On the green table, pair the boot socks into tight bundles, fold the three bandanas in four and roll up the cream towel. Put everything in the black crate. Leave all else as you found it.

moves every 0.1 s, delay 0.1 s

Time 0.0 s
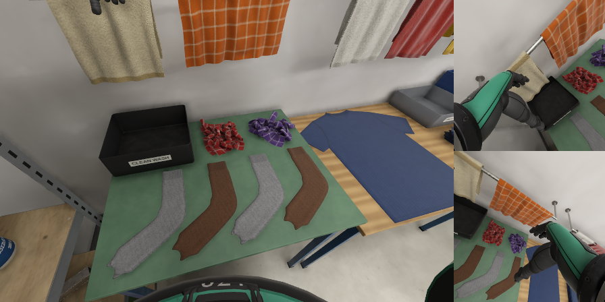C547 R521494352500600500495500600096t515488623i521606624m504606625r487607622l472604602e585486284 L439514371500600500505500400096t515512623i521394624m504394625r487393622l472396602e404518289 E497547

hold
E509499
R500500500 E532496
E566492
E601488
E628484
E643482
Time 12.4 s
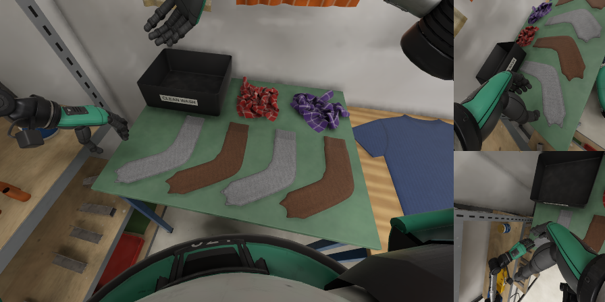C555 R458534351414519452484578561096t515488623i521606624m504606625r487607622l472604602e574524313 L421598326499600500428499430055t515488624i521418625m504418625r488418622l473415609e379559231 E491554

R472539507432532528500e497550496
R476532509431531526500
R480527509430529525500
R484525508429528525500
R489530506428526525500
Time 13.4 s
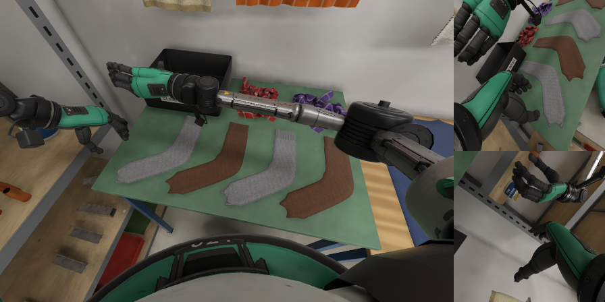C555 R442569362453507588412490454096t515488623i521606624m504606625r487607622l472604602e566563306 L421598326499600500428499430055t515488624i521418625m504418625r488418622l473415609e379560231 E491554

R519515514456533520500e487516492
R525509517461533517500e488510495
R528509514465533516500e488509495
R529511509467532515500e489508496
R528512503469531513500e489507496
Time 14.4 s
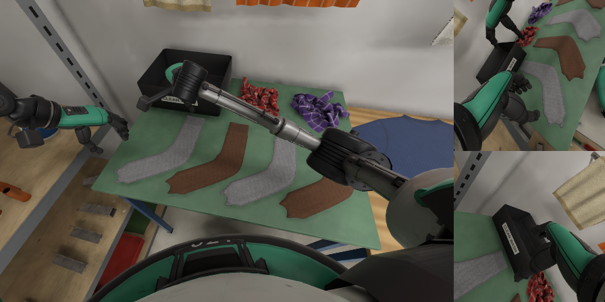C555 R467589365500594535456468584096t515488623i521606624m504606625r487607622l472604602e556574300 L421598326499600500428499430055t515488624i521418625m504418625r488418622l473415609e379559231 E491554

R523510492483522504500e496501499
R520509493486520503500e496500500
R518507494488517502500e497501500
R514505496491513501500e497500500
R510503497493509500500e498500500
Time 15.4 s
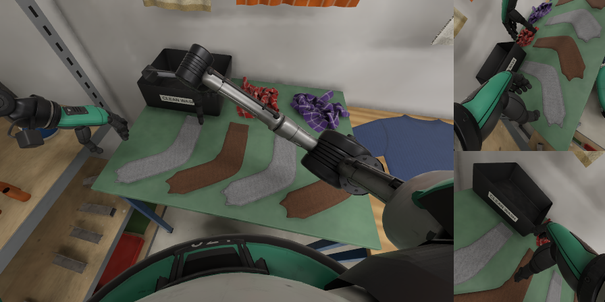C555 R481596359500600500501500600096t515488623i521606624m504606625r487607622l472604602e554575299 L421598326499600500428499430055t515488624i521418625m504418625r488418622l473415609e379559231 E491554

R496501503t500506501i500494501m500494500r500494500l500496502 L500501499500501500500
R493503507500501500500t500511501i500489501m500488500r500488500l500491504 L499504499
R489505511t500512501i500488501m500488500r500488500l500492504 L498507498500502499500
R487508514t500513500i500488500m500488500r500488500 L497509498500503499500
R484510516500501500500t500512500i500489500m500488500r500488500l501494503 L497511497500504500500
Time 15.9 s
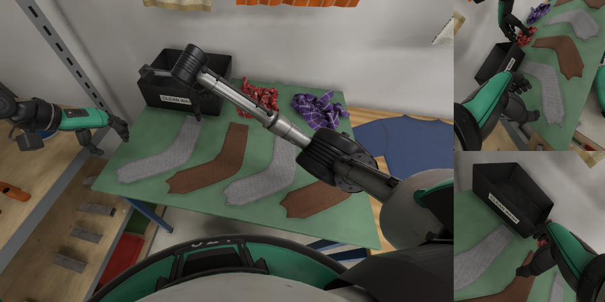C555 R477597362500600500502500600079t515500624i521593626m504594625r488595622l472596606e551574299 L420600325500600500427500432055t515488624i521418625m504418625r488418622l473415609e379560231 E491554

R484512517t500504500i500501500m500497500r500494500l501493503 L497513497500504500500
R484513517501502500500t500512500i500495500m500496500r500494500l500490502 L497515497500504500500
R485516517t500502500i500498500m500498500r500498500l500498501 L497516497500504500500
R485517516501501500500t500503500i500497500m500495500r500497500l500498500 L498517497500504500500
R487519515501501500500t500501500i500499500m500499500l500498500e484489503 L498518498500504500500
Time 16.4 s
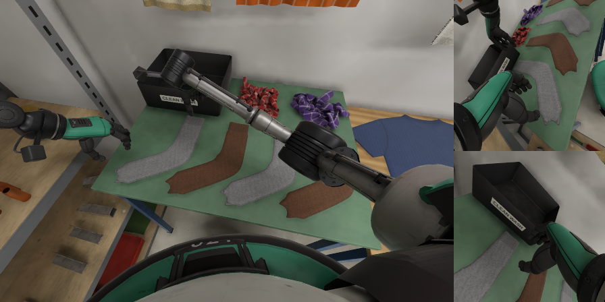C555 R469604371500600499505501600058t515512624i521585626m504585625r488584622l472588609e541571301 L419608324500600500422500437055t515488624i521418625m504418625r488418622l473415609e380561230 E491554

R489521513501502500500t501518497i500491499m500496499l500495500e487487505 L498520498500503500500
R491522512t499500500i500499500m500498500r500499500l499504499e488487505 L498521498500503500500
R492524510500502501500t500496500i500499500l499502498e487489503 L499523498500503500500
R494525509500502501500l499503499e487490501 L498522498
R495526507t500496500l500501499e486491500 L498523498500502500500
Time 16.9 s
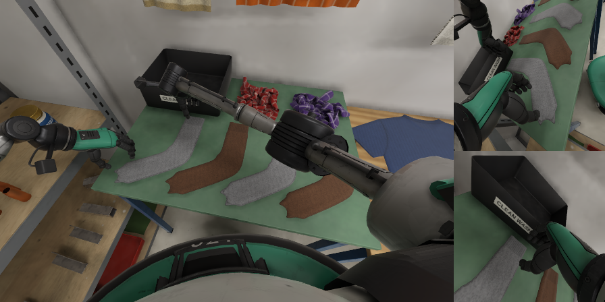C555 R464616377501600499507501600053t515514624i521582626m504582625r488582622l473584610e533565302 L418618323500600500419500442055t515488624i521418625m504418625r488418622l473415609e382565229 E491554

R496526506501502500500l500500499e485492499 L499522499
R498524505e486493498 L500520499
R499520504e487495497 L500517500501501500500
R500515502500501501500e490496497 L500513500
R500511500e492498498 L500510500
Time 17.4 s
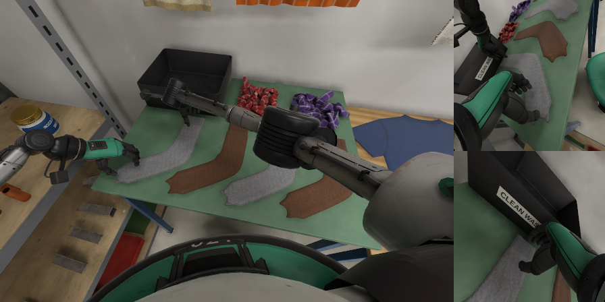C555 R462628379501600500509500600055t515512624i521582626m504582625r488582622l472584609e526561302 L418629322501600500417501444055t515488624i521418625m504418625r488418622l473415609e384569229 E491554

Re497498500
R500501500m500501500
hold
hold
L500500499
R500501500 L500501499
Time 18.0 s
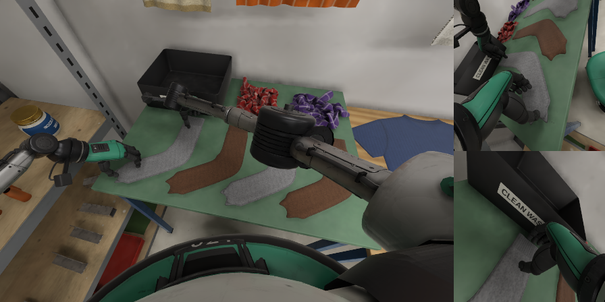C555 R462631379500600500510500599055t515512624i521582626m504582625r488582622l472584609e524560301 L417631322501600500417501444055t515488624i521418625m504418625r488418622l473415609e385570230 E491554

R500503500 L500502500
R500504500 L500503500
R501503500 L500503500
R501503500 L501503500
R501503500 L501503500
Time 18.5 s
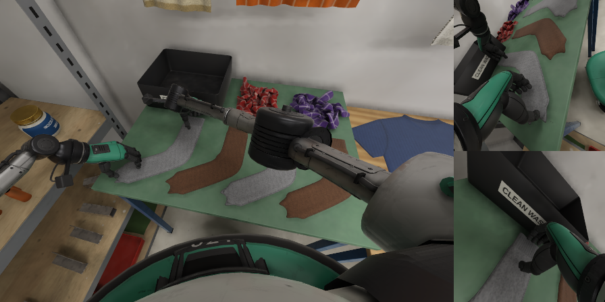C555 R463632379500600500510500599055t515512624i521582626m504582625r488582622l472584609e523560301 L417632322501600500417501444055t515488624i521418625m504418625r488418622l473415609e385570230 E491554

R500503500 L500502500
R500502500 L500502500
R500502501 L500503500
R500503501 L500503500
R500503500 L500503500
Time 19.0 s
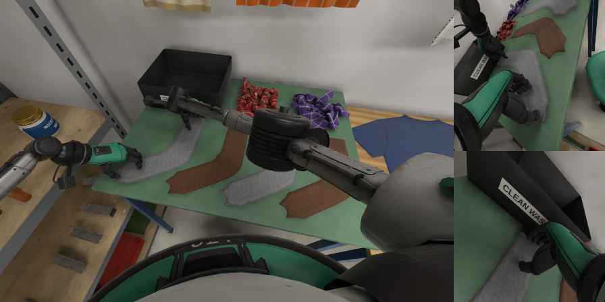C555 R463633379500600500510500599055t515512624i521582626m504582625r488582622l472584609e522560300 L418634322501600500417501444055t515488624i521418625m504418625r488418622l473415609e386571230 E491554

L500502500
R500501500
L500500500
R500500500
hold
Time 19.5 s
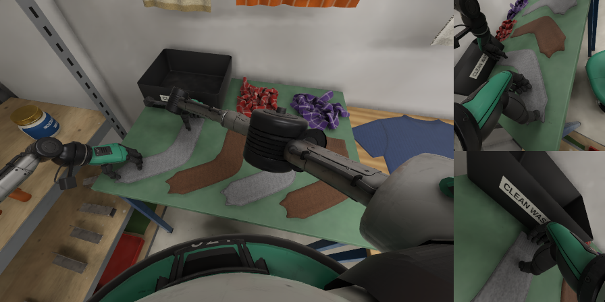C555 R463634379500600500510500599055t515512624i521582626m504582625r488582622l472584609e521560299 L417634322501600500417501444055t515488624i521418625m504418625r488418622l473415609e386571230 E491554

hold
R500500499 L500500500
R500501498 L500502500
R500503497 L500503500
R500503496 L500503500
R500503497 L500502500
R500503498 L501503500
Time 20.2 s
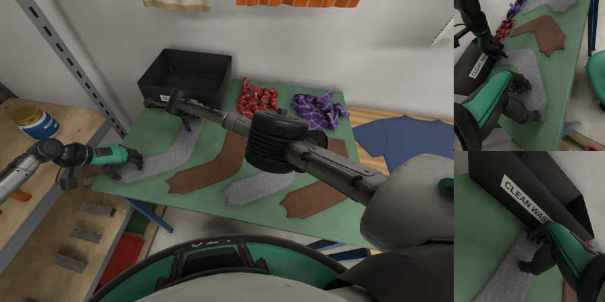C555 R462635378500600500510500599055t515512624i521582626m504582625r488582622l472584609e522561299 L417635322501600500417501444055t515488624i521418625m504418625r488418622l473415609e386572230 E491554

R500504499 L500503500
Rm500499500 L500503500
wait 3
Rt500499501 Li500499501
hold
Lt501500501
Rt500498500 L500504500
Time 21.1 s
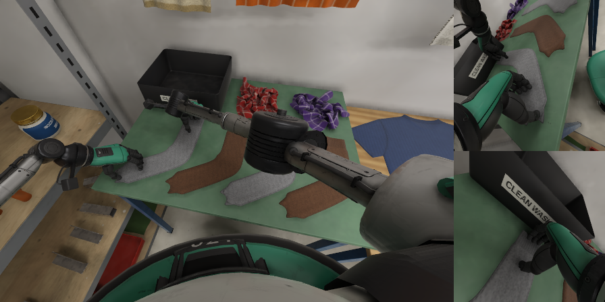C555 R462635378500600500510500599054t515513625i521582625m504582625r488582622l472584609e521561299 L417636323501600501417501444055t515489624i521419626m504418625r488418622l473415609e386572230 E491554

Li500498500
hold
Lt501499500
Rt500498500
hold
Rt501500500i500498500m500498501r500498500l500497500 Lt500499499i500501499m500501500r500502500l500501500
R500503500t500504500i500495500m500495500r500495500l500494500 Lt500496499i500505499m500505500r500505500l500504500
Rl500494500 L500503499i500505500
Rt500505500i500495500m500495500r500495500l500494500 Lt500495500i500505500m500505500r500505500l500504500
Ri500495500m500495500r500495500l500494500 Lt500496500i500505500m500505500r500505500l500504500
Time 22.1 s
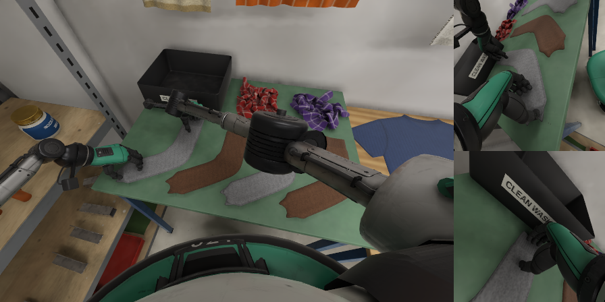C555 R462635378500600500510500599049t515514625i521578626m504578625r488578622l472578609e521561299 L418636323501600501417501444048t515486624i521422625m504422625r488422622l473419609e386572230 E491554

Rt500505500i500495500m500495500r500495500l500494500 L499503500t500496500r500505500l500504500
Rt500505500i500495500m500495500r500495500l500494500 Lt500496500i500504500m500504500r500505500l500504500
Rt500505500i500495500m500495500r500495500l500494500 Lt500496500i500504500m500504500r500505500l500504500
Rt500505500i500495500m500495500r500495500l500495500 Lt500496500i500504500m500504500r500505500l500504500
Rt500506500i500494500m500495500r500495500l500495500 Lt500496500i500504500m500504500r500505500l500504500
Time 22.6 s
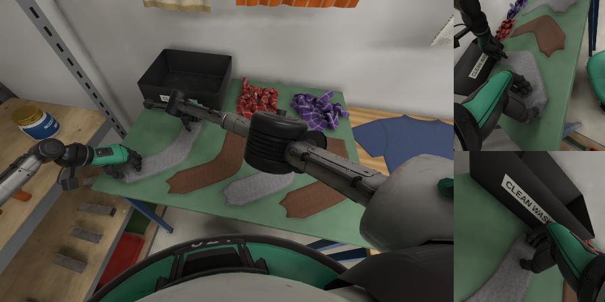C555 R462635378500600500510500599038t515518625i521571626m504570625r488570622l472569609e521561299 L417636323501600501417501444038t515481624i521427625m504428625r488430622l473426609e386572230 E491554

Rt500506500i500494500m500496500r500495500l500495500 L499504499t500496500i500504500m500504500r500505500l500505500
Rt500507500i500494500m500496501r500495500l500495500 Lt500496500i500504500m500504500r500505500
Rt500507500i500494500m500496501r500495500l500495500 Lt500496500i500504500m500504500r500505500l500505500
Rt500508499i500494500m500495500r500495500l500495500 L499503500t500496500i500504500m500504500r500505500l500505500
Rt500508500i500494500m500494500r500495500l501495500 Lt500496500i500504500m500504500r500505500l500505500
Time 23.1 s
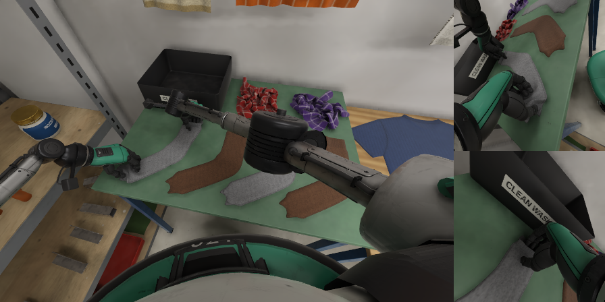C555 R462635378500600500510500599024t515523625i521562626m504563626r488562622l472561609e521561299 L417636323501600501417501444028t515476624i521431625m504433625r488438622l472432609e386572230 E491554

Rt500508500i500494500m500494500r500495500l501495500 Lt500496500i500505500m500504500r500505500l500506500
Rt500507500i500494500m500495500r500495500l500495500 Lt500496500i500505500m500504500r500505500l500506500
Rt500509499i500494500m500495500r500495500l500495500 L499504499t500496500i500505500m500504500r500505500l500506500
R501503500t500510499i500493499m500495500r500494500l500495500 Lt500496500i500506500m500505500r500505500l500506500
Rt500510499i500493499m500495500r500494500l500495500 L499504499t500495500i500506500m500505500r500506500l500506500
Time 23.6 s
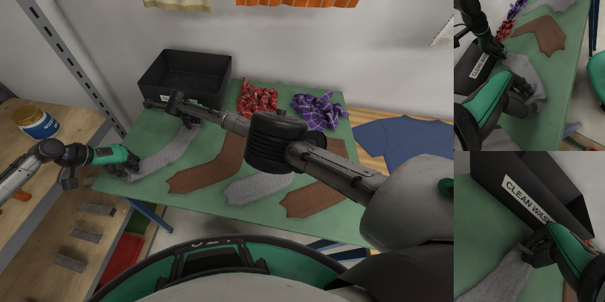C555 R462635378500600500510500599008t515531625i521554626m504554626r488555622l472553609e521561299 L417636323501600501417502444018t515470624i521435626m504439625r488445622l472442609e386572230 E491554

Rt500507499i500494498m500494499r500494500 Lt500495500i500501499m500505500r500506500l500506500
Rt500503499m500494500r500495500 Lt500495500m500505500r500505500l500506500
Rt501518494i499492497m500496498 L499503499t500495500m500505500l500505500
R501504500t503535485i498485493m501493495 L499503499t500495500m500505500
Rt506549474i497478488m501489492 Lt500495500i500499500m500505500
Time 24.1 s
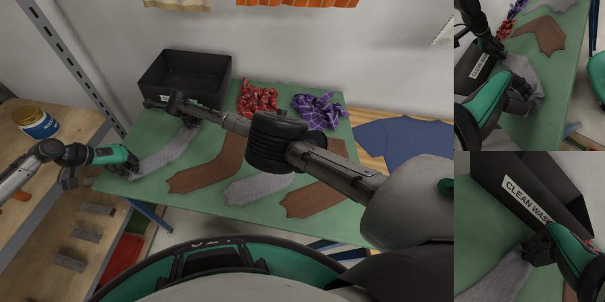C555 R462635378500600500510500599001t516532626i521548625m504549626r488547622l472549609e521561299 L418636323501600501417501444007t515463624i521437625m504445626r488453622l472450610e386572230 E491554

Lt500494500m500501500
R501503501m500488493 L499504499t500493499
Rt505546474 Lt500492499m500500499
Lt500493499i500499500
Lt501486495i500506499m500505498r500493500l500493500
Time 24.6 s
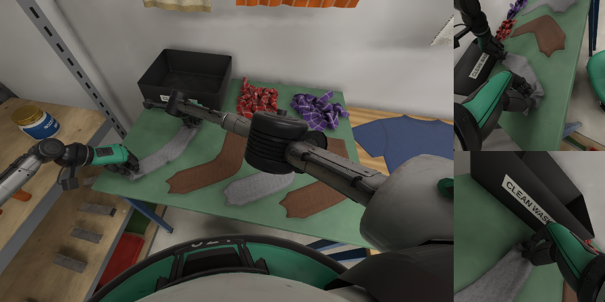C555 R462635378500600500510500599000t517535625i522550626m509551626r488547622l472549609e521561299 L417636323501600501417501444004t515459625i521435625m504445626r488453622l472451610e386572230 E491554

Lt503471486i500515496m501510496r500494500
Lt506459474i499522492m501514493
L499503499m501515493
Li499519492
L499503500
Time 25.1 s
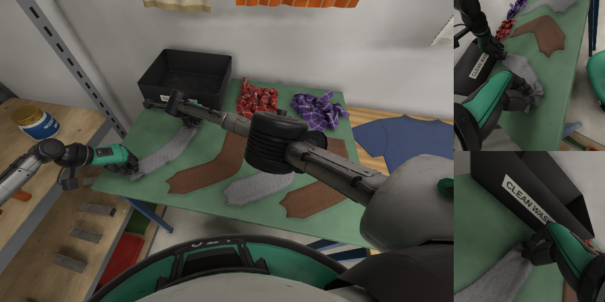C555 R462635378500600500510500599000t517535625i522550626m509551626r488547622l472549609e521561299 L417636323501600501417501444000t516453623i520438625m502445625r488447622l472444610e386572230 E491554

Ll501501500
Li500521492
hold
L499504500
hold
R502504501 L499503499
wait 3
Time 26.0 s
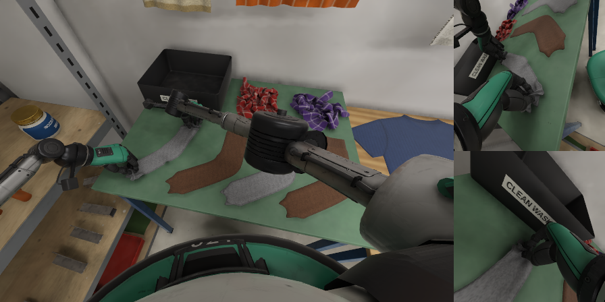C555 R462635378500600500510500600000t517535625i522550626m509551626r488547622l472549609e521561299 L417636323501600501417501444000t517453623i521437625m501447625r488447622l473445610e386572230 E491554

R501503500 L500504499
hold
hold
Ri496475487
hold
L499503499
R502504501
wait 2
R502503501
L500504500
hold
R501503500
hold
L499503499
R501500500 L499500499
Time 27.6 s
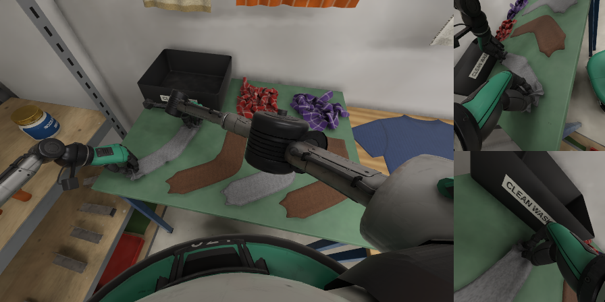C555 R462635378500600500510500599000t517535625i522550626m509551626r488547622l472549609e521561299 L418636323501600501417501444000t517453623i521437625m501447625r488447622l473445610e386572230 E491554

R501496500 L500497499
R501491499e511498508 L501491500
R500485498e513494510 L501486501
R501482497e514492511 L502481501t504464477
R500480497e512492510 L502480501
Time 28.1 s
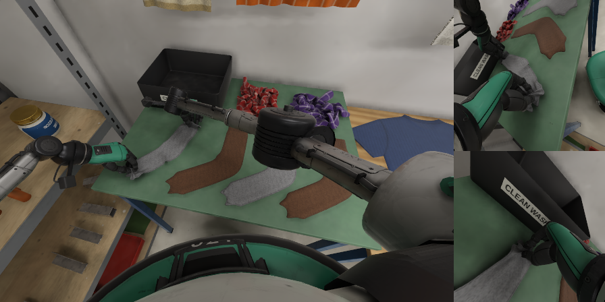C555 R462632377500600500510500599000t517535625i522550626m509551626r488547622l472549609e525560301 L418633322501600500417501444000t517452623i521437625m501447625r488447622l473445610e386571230 E491554

R500480497e511493509 L502480500
R499481497e509492508 L501481501499500500500i499522491
R499482498e508491508 L501482501
R500484498e506491507 L502484501
R500487498e505493505 L502488500
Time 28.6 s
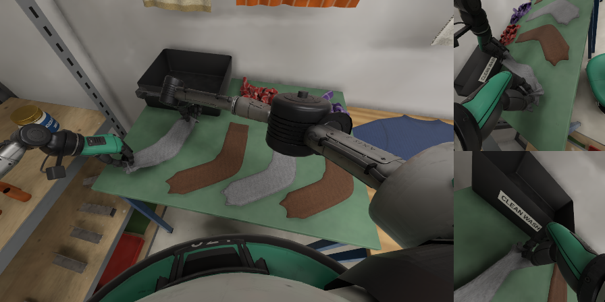C555 R462622376500600500510500599000t517535625i522550626m509551626r488547622l472549609e531556306 L418623323500600500417500444000t517452623i520437625m501447625r488447622l473445610e383567230 E491554

R500491498 L500490501
R500496499 L500496500
R500498500 L500498500
hold
hold
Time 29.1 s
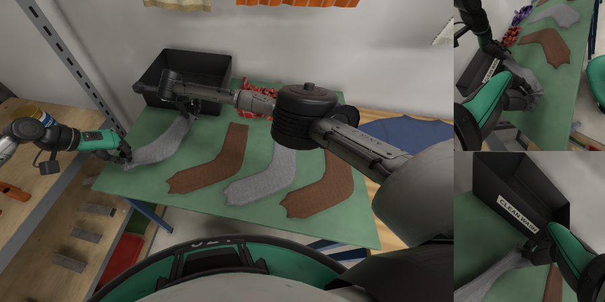C555 R462618375500600500510500599000t517535625i522550626m509551626r488547622l472549609e533554307 L419619323501600500417500444000t517452623i520437625m501447625r488447622l473445610e383566230 E491554

R503496499 L503496499
R506491497 L506491499500499500500
R511485497 L510485498500498500500
R513482496 L513482498500498501500
R516480495 L515479497500498501500
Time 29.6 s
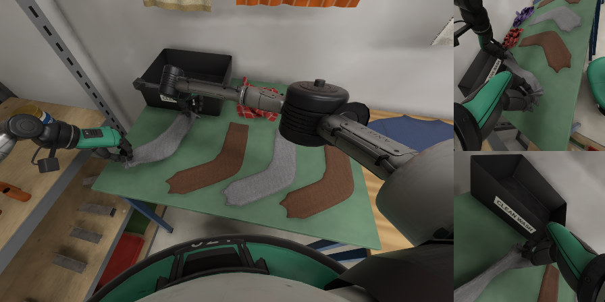C555 R465614374500600500510500599000t517535625i522550626m509551626r488547622l472549609e537553309 L422615323500600500418500442000t517452623i520437625m501447625r488447622l473445610e382565230 E491554

R516478495 L515477497500497500500
R517477495 L515476497501497500500
R516477495 L516477498500497500500
R515480495 L515479498500497500500
R513482496 L512482498
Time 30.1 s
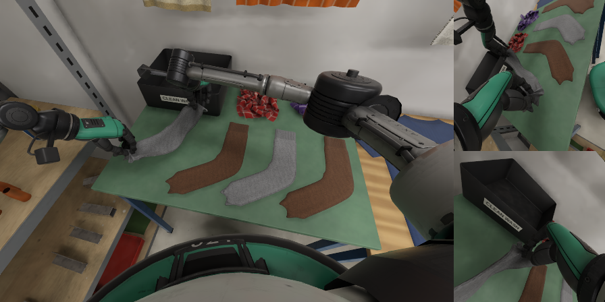C555 R473603372500600500510500599000t517535625i522550626m509551626r488547622l472549609e549551312 L429603322500600500421500439000t517452623i520437625m501447625r488447622l473445610e380562231 E491554

R510487497e512492503 L509486498500499500500
R507490498 L506490499500499500500
R503495499 L503495500
L501498500
hold
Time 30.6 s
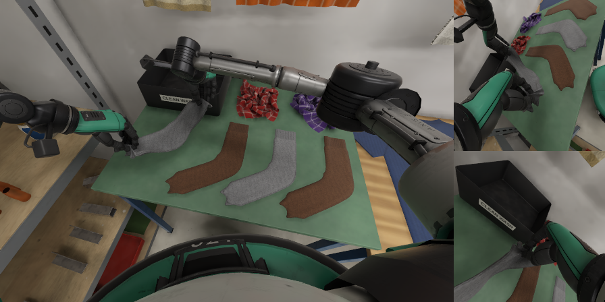C555 R477598371500600500510500599000t517535625i522550626m509551626r488547622l472549609e554548313 L433598321499600500422500437000t517452623i520437625m501447625r488447622l473445610e380562232 E491554

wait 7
B499500498
B497498488
B492496472
B487493454
B482492441
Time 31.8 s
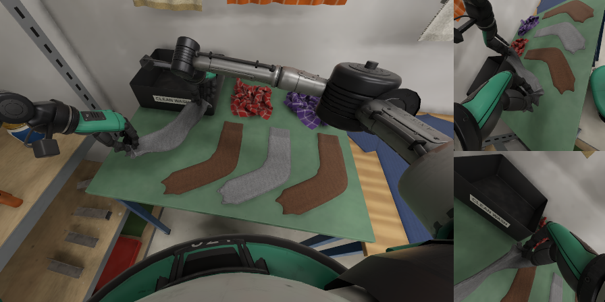C556 R477598371500600500510500599000t517535625i522550626m509551626r488547622l472549609e553548314 L433598321500600500422500437000t517452623i520437625m501447625r488447622l473445610e381562230 E491554

B480491432
B480491430
B481491433
B484493443
B488494457
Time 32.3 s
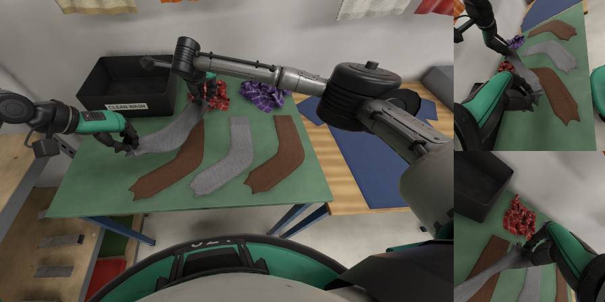C555 R476598371500600500510500599000t516535625i522550626m509552626r488547622l472549609e551548315 L433598321499600500422500437000t517452623i520437625m501447625r488447622l473445610e379562230 E491554

B493496475
R499500501
hold
hold
hold
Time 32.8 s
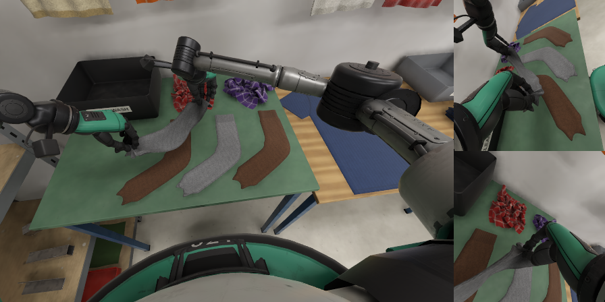C555 R477598371500600500510500600000t516535625i522550626m509552626r488547622l472549609e554548313 L433598321499600500422500437000t517452623i520437625m501448625r488447622l473445610e380562232 E491554

hold
hold
R503499499500499500500 L505499499
R506500500 L510500498500499500500
R510500500500498500500 L516500498500498500500
